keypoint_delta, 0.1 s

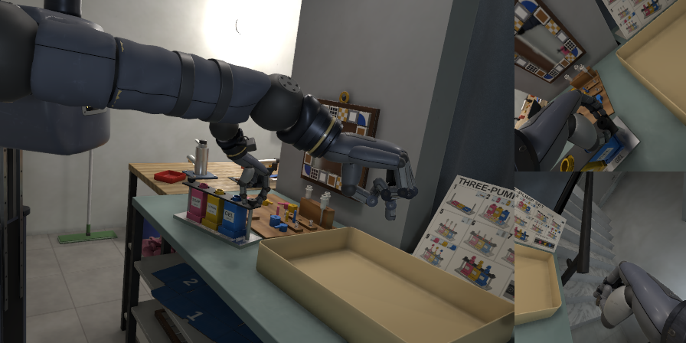R 206 161 552, 43 90 -1, 90 -43 -5, 0, tips 21 44 80, 18 47 124, 6 44 75, -10 40 66, -22 39 60. L 27 327 1089, 0 100 0, -82 0 -57, 29, tips 15 -25 124, 24 -68 125, 7 -69 125, -10 -41 58, -22 -40 53. Base. Camera 456, 3 22 97, 99 -12 0

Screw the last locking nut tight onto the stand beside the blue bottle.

R500500500500499500500499500t500500500i500501501m500500500r500500500l500499500 L500500498513501484485500521t500500500i500499500m500501500r500502504l501500502 B500500500
